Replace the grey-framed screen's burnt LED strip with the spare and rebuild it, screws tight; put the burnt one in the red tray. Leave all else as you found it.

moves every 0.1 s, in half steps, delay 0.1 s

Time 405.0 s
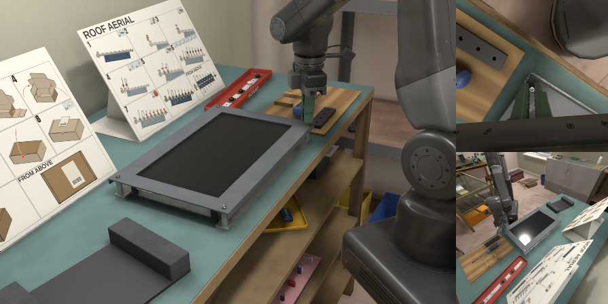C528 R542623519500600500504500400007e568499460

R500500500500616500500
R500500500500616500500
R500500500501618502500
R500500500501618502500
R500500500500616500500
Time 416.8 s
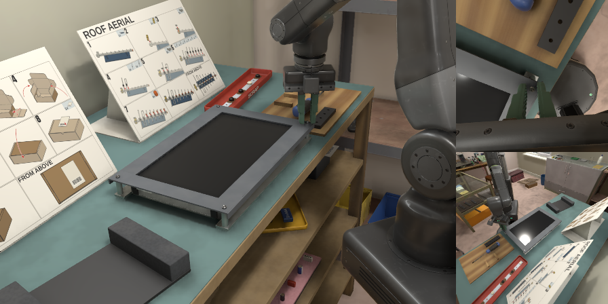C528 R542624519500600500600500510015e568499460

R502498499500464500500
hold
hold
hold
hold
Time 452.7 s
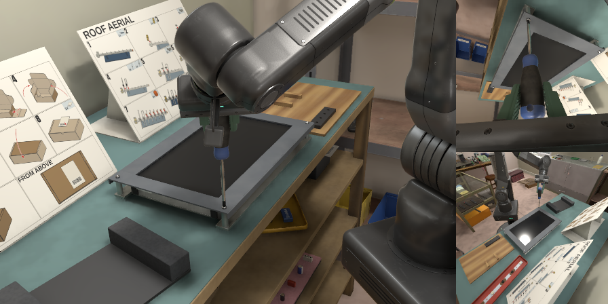C528 R493585436499576565400501498032e569496424

R503504501498522501500
R504504503498514501500
hold
hold
R503498501498496501500
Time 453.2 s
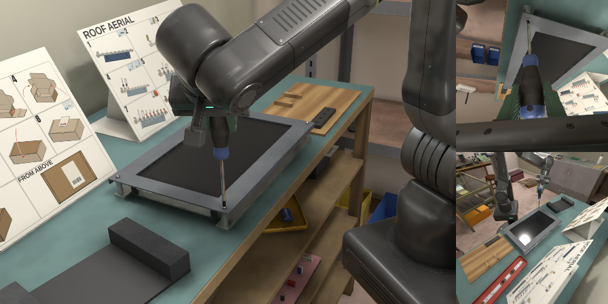C528 R493585436509576564401501513032e564497422

R503488501498490501500
R504472503498492501500
R506464511
R521476534500502500500
R539488563500504500500
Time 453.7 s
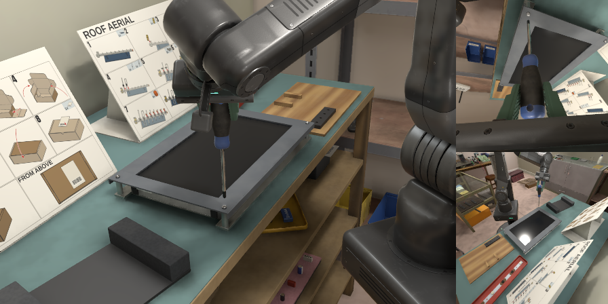C528 R494580438506577564400500509032e569496424

R553494590500506500500
R561496606502508499500
R567498612502508499500
R568498613500508500500
R569498613500508500500
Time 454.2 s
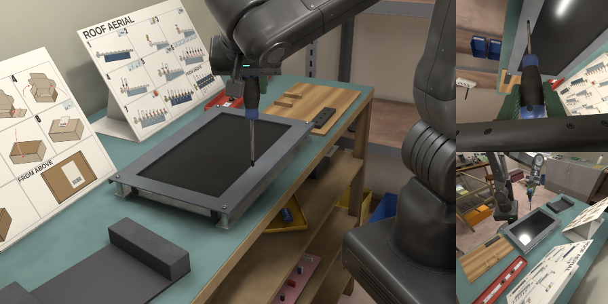C528 R509579464510577563401501515032e583494432

R569498613502508499500
R568498613502508499500
R568496613503508501500
R568496613503508501500
R567498612502508499500
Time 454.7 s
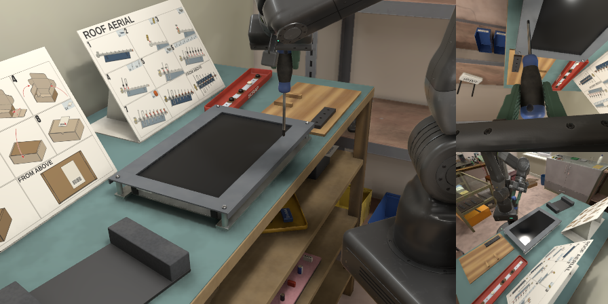C528 R525579491514577562402501522032e596494433

R561498606502506499500
R555498593500506500500
R543504572500506500500
R529512550
R514520526
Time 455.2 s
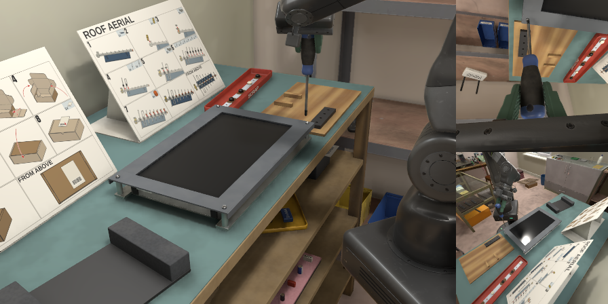C528 R542580518519577561404501528032e594494430

R502524508
R498522501
R500516500
R500512500
R500508500
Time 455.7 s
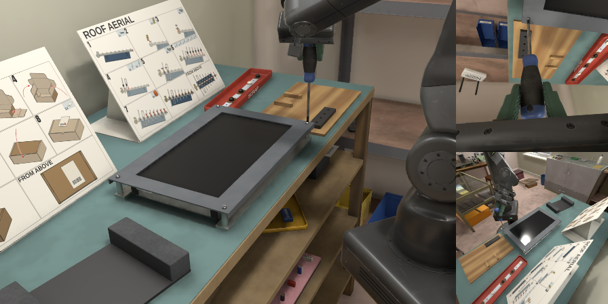C528 R543585521519577561404501528032e590494432

hold
hold
R503504501500514500500
R503504501500528500500
R501504502499534498500
R503504501500534500500
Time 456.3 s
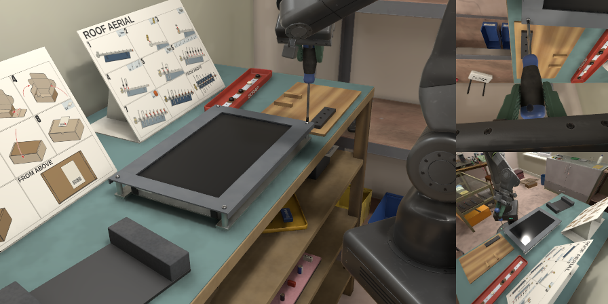C528 R543585520525576560407500538032e587494434

R504504498500536500500
R504504498500538500500
R504504498500538500500
R504504500500538500500
R504504500500538500500
